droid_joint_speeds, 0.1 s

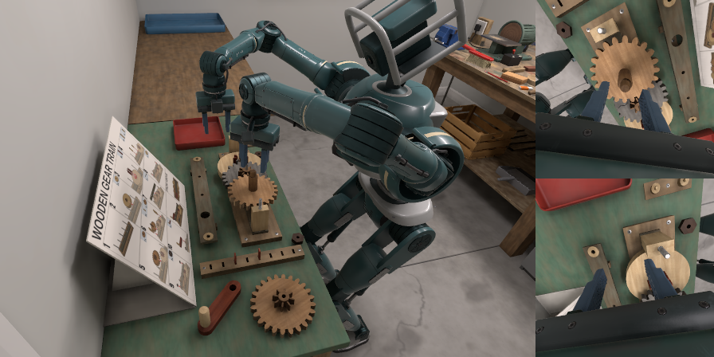R joints 119 44 -110 97 -70 88 -40, 469 -214 142, 0 0 -100, -100 0 0, 56. L joints 128 20 -109 99 -56 81 123, 408 43 177, 1 0 -100, 79 -61 1, 44. Torso joints 308. Base. Camera 569 712 694, -22 -74 -63, -97 25 4

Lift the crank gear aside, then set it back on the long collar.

[0.00, 0.00, 0.00, 0.01, 0.00, 0.00, 0.00, 0.49, -0.22, -0.01, -0.13, 0.12, -0.16, -0.25, 0.08, 0.60, 0.000, 0.000, 0.000, 0.00]
